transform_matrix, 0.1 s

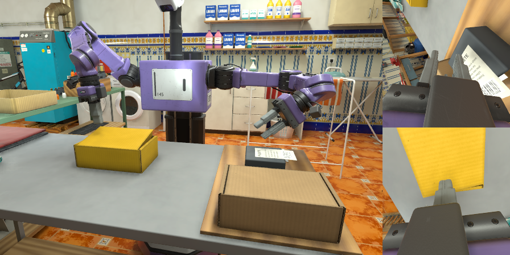R 527 -149 950, -3 11 -99, 100 3 -3, 0. L 525 411 950, 27 -76 -59, -11 58 -80, 30. Base. Camera 1299 374 1166, -94 -22 -27, -23 97 0
right matrix: -0.022 0.999 -0.031 0.527 0.994 0.026 0.107 -0.149 0.107 -0.029 -0.994 0.950; gripper: 0.000
left matrix: -0.957 -0.115 0.266 0.525 -0.282 0.585 -0.761 0.411 -0.069 -0.803 -0.592 0.950; gripper: 0.030
base: 0.000 0.000 0.000

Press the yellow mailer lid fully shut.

right matrix: -0.024 1.000 -0.007 0.538 0.991 0.025 0.132 -0.178 0.132 -0.003 -0.991 0.957
left matrix: -0.971 -0.054 0.234 0.537 -0.208 0.673 -0.709 0.478 -0.119 -0.737 -0.665 0.943; gripper: 0.033
